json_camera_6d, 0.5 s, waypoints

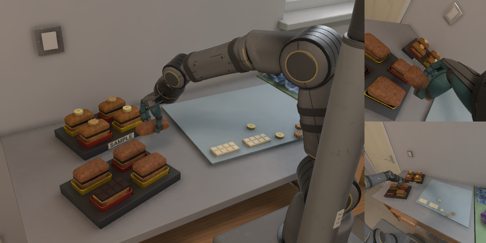R -80 9 1028, 0 86 51, -61 -40 68, 37, tips 13 14 104, 17 64 105, 3 64 105. Base. Camera 693, 1 -86 -51
{"arm": {"position": [-0.080, 0.009, 1.028], "rotation": [-0.789, 0.312, -0.529, -0.614, -0.405, 0.678], "gripper": 0.037, "thumb": [0.013, 0.014, 0.104], "index": [0.017, 0.064, 0.105], "middle": [0.003, 0.064, 0.105]}, "base": [0.000, 0.000, 0.000]}

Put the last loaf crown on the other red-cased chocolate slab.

{"arm": {"position": [-0.164, 0.086, 0.941], "rotation": [-0.720, 0.349, -0.600, -0.694, -0.371, 0.617], "gripper": 0.022, "thumb": [0.013, 0.018, 0.104], "index": [0.017, 0.062, 0.105], "middle": [0.003, 0.062, 0.105]}, "base": [0.000, 0.000, 0.000]}
